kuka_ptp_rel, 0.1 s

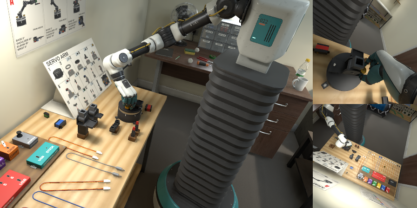R joints -2 50 78 88 -86 -100, 298 -449 96, 0 1 -100, 5 100 1, 15, tips 15 26 125, 16 68 126, 6 45 69, -10 41 62, -21 41 56. Torso joints 450. Base. Camera 1099 76 758, -76 -35 -55, -51 84 17

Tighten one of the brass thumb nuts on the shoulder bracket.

GRIP(8.5)
SET_thumb({thumb_x -4.7, thumb_y 3.2, thumb_z 0.1})
SET_index({index_x 4.0, index_y -3.2, index_z 0.1})
